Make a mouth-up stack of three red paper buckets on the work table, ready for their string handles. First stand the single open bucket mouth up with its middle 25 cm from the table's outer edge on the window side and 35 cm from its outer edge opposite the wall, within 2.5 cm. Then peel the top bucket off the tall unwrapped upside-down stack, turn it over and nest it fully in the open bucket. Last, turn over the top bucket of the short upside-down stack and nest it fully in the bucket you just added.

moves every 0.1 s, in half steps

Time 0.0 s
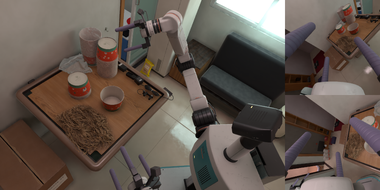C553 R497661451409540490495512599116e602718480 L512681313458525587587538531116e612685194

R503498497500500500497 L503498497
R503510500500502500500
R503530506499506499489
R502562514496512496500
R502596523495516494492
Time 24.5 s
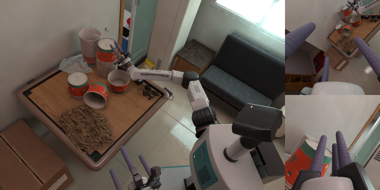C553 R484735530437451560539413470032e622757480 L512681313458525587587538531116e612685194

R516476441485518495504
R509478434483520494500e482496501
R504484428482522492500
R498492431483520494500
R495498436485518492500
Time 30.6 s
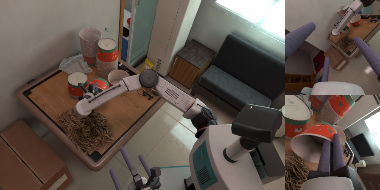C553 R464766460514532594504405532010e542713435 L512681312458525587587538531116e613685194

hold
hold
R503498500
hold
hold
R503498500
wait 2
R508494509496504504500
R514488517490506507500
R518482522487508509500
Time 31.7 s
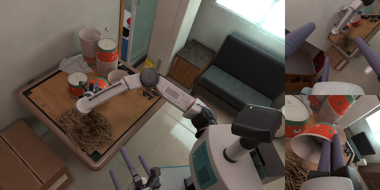C553 R465765462515536592508407535010e543713438 L512681312458525587587538531116e613685194

R519480520485510511500
R520482525484512512500
R522480526484512512500
R524478529483512514500
R526476531481514515500
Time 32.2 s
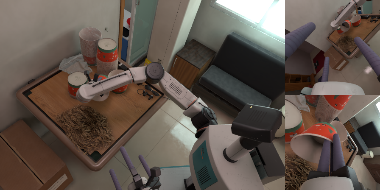C553 R470761469519552584522415547010e550710447 L512681312458525587587538531116e613685194

R529476534480514516500
R531478534478514515500
R533478535478516515500
R534480534477518516500
R538482535477516519500
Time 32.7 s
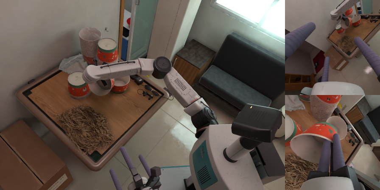C553 R477756477521569569540429558010e561710458 L512681313458525587587538531116e613685194

R543484537477516519500
R544486538475518518500
R544488536475518518500
R544492536475516518500
R545494534475516518500
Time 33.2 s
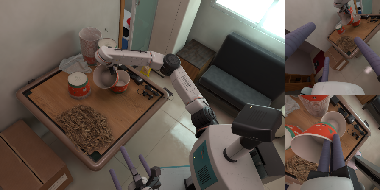C553 R489752489516588545562456565010e576714470 L512681313458525587587538531116e612685194

R545498534475518518500
R543502534477518516500
R541506533477516516500
R539508530477516516500
R537512528478516518500
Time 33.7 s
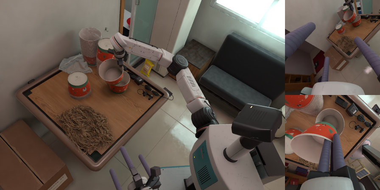C553 R500754498506597522578482560010e590722478 L512681313458525587587538531116e612685194

R536514527478514518500
R533516527480514516500
R532516525480514513500
R529516522480512513500
R525516521483512514500
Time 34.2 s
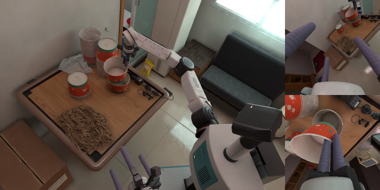C553 R509759506493600502586505551010e603729482 L512681313458525587587538531116e612685194

R523516519484512512500
R522514518487510509500
R521512516493506507500
R518510513
R511504506499500501500
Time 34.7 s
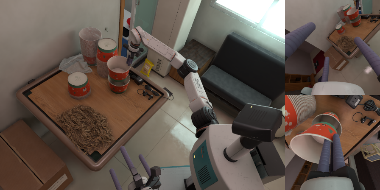C553 R514764511485599493589516543010e610734483 L512681313458525587587538531116e612685194

R506498500
hold
hold
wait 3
R502496496
hold
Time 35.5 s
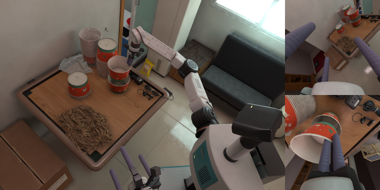C553 R514764511485599492589517543010e611734483 L512681313458525587587538531116e612685194

hold
hold
R503504497501500499500
R503514497502500496500
R503528497500500494500
R503540497500500494500
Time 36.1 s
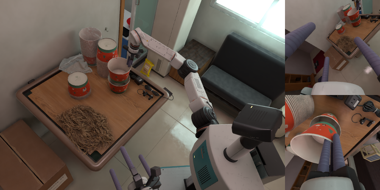C553 R514768511488599493589514543010e610734483 L512681313458525587587538531116e612685194

R504552499
R504558499
R501558499500500500500
R501552499e506498503
R503544497
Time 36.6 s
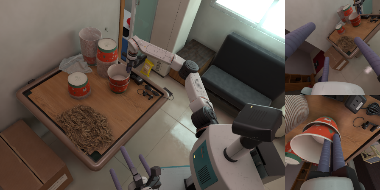C553 R514784511490599493589512543010e613735483 L512681313458525587587538531116e612685194

R503536497
R501526499
R503518500
R501508499
R503502497
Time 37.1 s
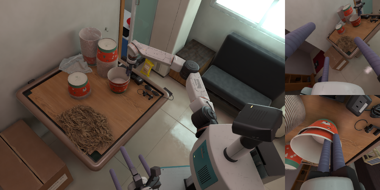C553 R514791511490599493589512543010e614736483 L512681313458525587587538531116e612685194

hold
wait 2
R501496499500500500510
R501496499500500500507
hold
hold
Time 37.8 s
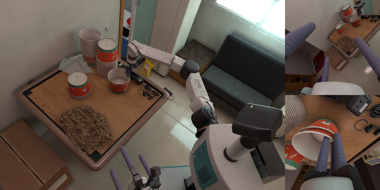C553 R514791511490599493589512543018e614736483 L512681313458525587587538531116e612685194

hold
hold
R501498499500500500510
hold
R500496497500500500513
R500492497
